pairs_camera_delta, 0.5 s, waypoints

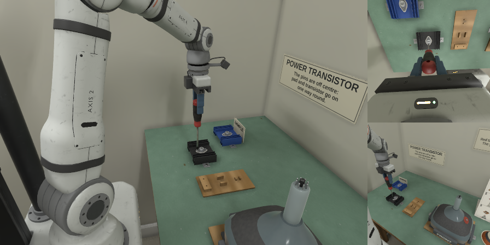R 50 -50 788, 2 89 46, 26 44 -86, 31. Camera 1285, -1 -88 -47

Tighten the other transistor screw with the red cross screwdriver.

position x=+0 y=+2 z=+1 rotation rx=+1.1 ry=+58.7 rz=+31.0 grip=-9
